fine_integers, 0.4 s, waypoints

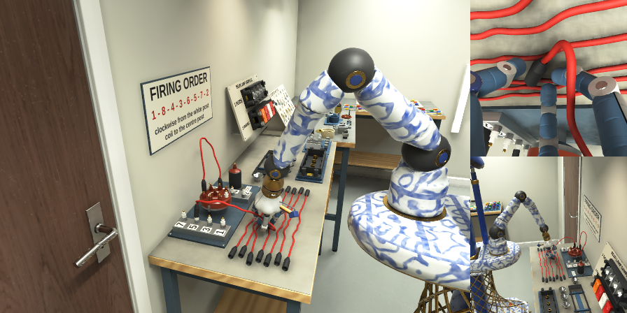R 493 41 27, 21 -22 -95, 73 68 0, 23, tips 0 -35 147, 11 6 147, -10 6 147. Base. Camera 271 894 623, 32 -87 -37, -94 -34 -3
49274,4141,2735,11383,26122,-1787,2325,0,-3453,14677,1078,608,14667,-1037,598,14689,0,0,0

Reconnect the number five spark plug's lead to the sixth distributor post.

49383,3772,1692,11386,26114,-1766,2277,0,-3472,14680,966,576,14717,-973,579,14664,-6,-6,-2
